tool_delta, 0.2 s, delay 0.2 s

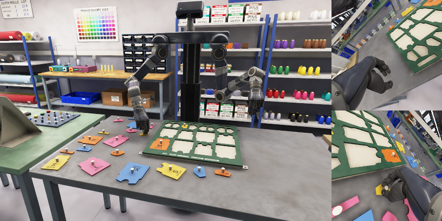R -127 492 1052, 0 100 0, 43 0 -91, 6, tips 15 34 124, 24 54 126, 6 57 125, -10 40 66, -21 39 60. L 497 394 1101, 0 100 0, 26 0 97, 21, tips 15 -28 125, 23 -65 125, 6 -65 125, -10 -41 66, -21 -39 60. Base. Camera 513, 0 33 94, 100 1 0

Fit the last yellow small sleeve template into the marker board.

R500500490500500500494t501509498i499497499m500496499r500500497l501500497 L500500500500500500499t500499499i500501500m500501500r500500500l501500500 B500500500
